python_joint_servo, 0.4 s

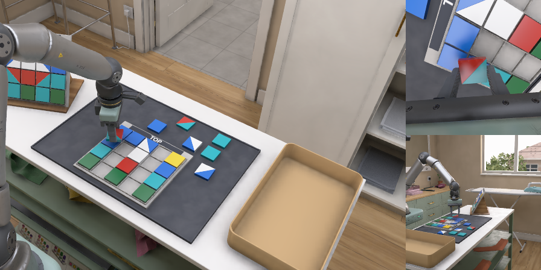R joints -35 32 -30 107 22 46 52, 526 94 921, 1 0 -100, -86 -52 -1, 45. Torso joints 509. Base. Camera -135 -557 1818, 63 33 -70, 53 -85 7
arm.servo_j([-0.606, 0.553, -0.531, 1.870, 0.380, 0.810, 0.905])
arm.gripper.move(0.045)
torso.move(0.509)
base.move(0.000, 0.000, 0.000)

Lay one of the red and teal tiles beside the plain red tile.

arm.servo_j([-0.681, 0.491, -0.656, 2.053, 0.441, 0.736, 1.242])
arm.gripper.move(0.039)
